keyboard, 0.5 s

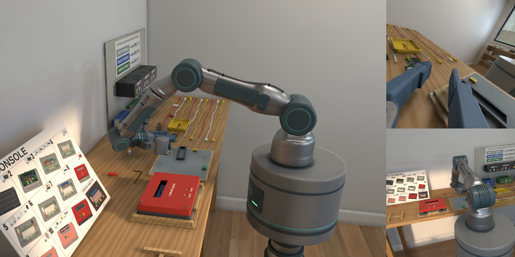R -69 617 1528, 80 19 57, 59 -2 -81, 42. Base. Camera 660, 1 35 94, 100 -4 0

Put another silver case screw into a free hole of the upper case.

> a1 f2
